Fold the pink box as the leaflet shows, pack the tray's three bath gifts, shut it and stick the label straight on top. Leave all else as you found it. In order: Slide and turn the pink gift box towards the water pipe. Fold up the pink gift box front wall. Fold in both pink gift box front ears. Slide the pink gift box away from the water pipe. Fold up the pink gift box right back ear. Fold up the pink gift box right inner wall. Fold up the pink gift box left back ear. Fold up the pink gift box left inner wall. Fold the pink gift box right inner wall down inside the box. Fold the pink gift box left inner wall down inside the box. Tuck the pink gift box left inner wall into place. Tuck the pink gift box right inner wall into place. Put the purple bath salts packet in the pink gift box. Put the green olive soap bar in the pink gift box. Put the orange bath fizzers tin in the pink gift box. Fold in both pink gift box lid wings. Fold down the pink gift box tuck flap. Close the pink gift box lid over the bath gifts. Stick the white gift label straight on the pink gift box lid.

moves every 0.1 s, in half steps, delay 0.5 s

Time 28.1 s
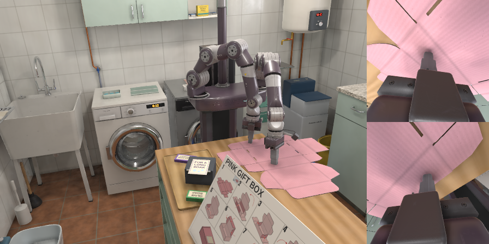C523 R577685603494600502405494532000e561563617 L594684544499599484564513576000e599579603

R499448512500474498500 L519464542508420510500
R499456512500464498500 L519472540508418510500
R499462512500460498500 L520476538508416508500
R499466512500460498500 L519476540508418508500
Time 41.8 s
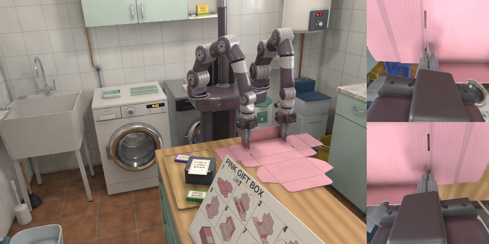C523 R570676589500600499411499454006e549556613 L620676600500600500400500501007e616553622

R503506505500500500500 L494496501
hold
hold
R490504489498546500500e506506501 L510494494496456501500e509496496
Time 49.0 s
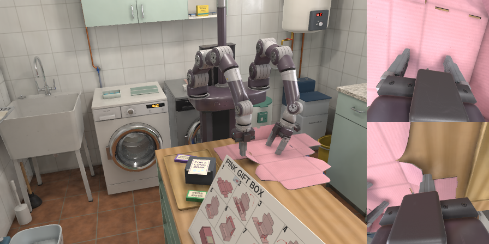C523 R559676554499600500403499475000e540566596 L600683575457590489476500597085e617575621

R528476505504500483500
R531458508507500471500
R537452509
R543456510500500500500
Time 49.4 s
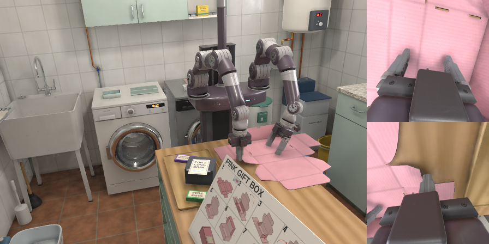C523 R555683553500600501403500475000e539571593 L600683575457590489476500597085e617575621

R549464512496500516500
R551474512495500521500
R553480511496500516500
R557488512498500508500
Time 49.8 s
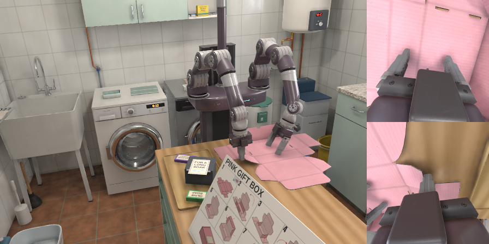C523 R559680554510599503404511476000e537569593 L600683575457590489476500597085e617575621

R558500514
R556510514
R549520512
R539522507
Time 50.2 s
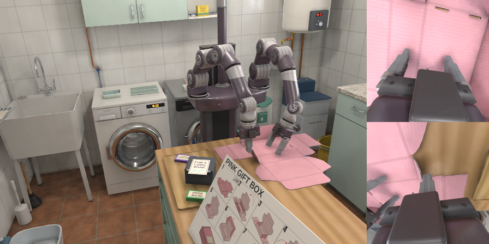C523 R567673556505600502403506476000e543565598 L600683575457590489476500597085e617575621

R524514504
hold
hold
R500500500
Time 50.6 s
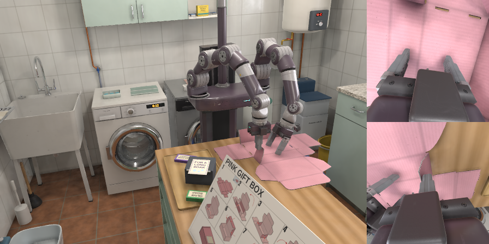C523 R579672559499600500403499476000e551567600 L600683575457590489476500597085e617575621

hold
hold
hold
hold
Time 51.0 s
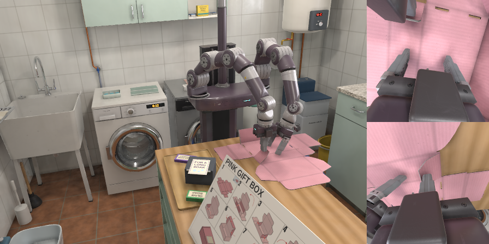C523 R585675561499600500403500476000e554570601 L600683575457590489476500597085e617575621

R500502498
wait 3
R469480491
R434458482
R409446484
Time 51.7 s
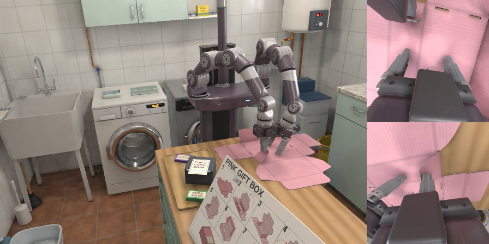C523 R585675561500600500403500475000e554570601 L600683575457590489476500597085e617575621

R399448492
R386466501
R380490510
R382514529
R388528545
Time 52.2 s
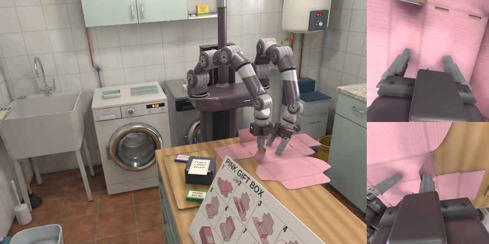C523 R579671559500600500403500476000e550566600 L600683575457590489476500597085e617575621

R399536552
R413536553
R429530545
R446524534
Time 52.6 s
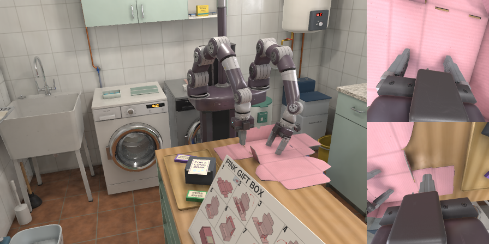C523 R556664559501600500403501476000e536556602 L600683575457590489476500597085e617575621

R471514520
hold
hold
hold
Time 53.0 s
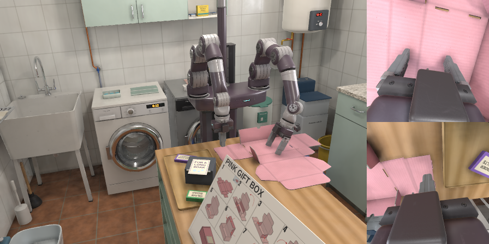C523 R535670569501600500403501475000e526553604 L600683575457590489476500597085e617575621

hold
R500526498500500502500e505514479 Le499512498
R502550499
R502554499
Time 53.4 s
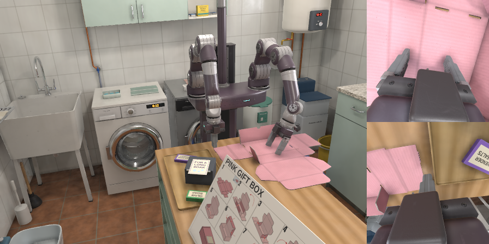C523 R528673573501600500403501476000e522554604 L600683575457590489476500597085e617575621

R502544499
R502530499
R502518499
R500510500
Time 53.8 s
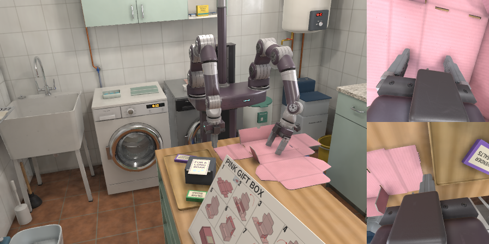C523 R528675573500600500403500475000e522555602 L600683575457590489476500597085e617575621

R500508500
R500506500
R500506500
hold
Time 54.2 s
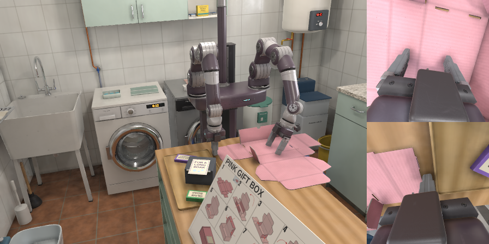C523 R528685573499600500403499475000e524562597 L600683575457590489476500597085e617575621

R500508500
hold
hold
R506504501
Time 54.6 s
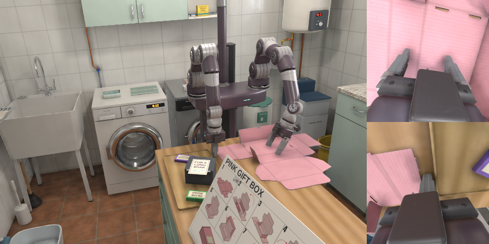C523 R528686573500600500403500475000e524563596 L600683575457590489476500597085e617575621

R512502503
R516500504
R516500502
R510500500
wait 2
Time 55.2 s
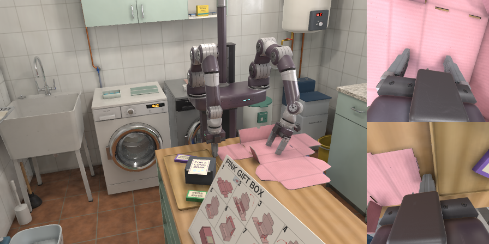C523 R528686573499600500403499475000e524563596 L600683575457590489476500597085e617575621

R508492500
R508482500
R512470501
R516464502
